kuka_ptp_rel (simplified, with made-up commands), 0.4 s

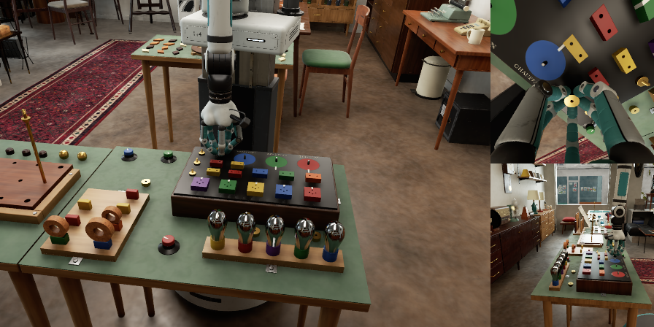R joints -17 40 136 0 4 101, 372 97 93, 1 0 -100, 10 -99 0, 18, tips 0 -18 145, 16 -6 145, 10 13 145, -10 14 145, -17 -6 145. Torso joints 812. Base. Camera 1265 424 633, -82 -23 -53, -29 96 3

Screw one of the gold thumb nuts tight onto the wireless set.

PTP_REL {A1 -0.04, A2 0.02, A3 -0.01, A4 -0.64, A5 0.03, A6 46.17}
GRIP(4.0)
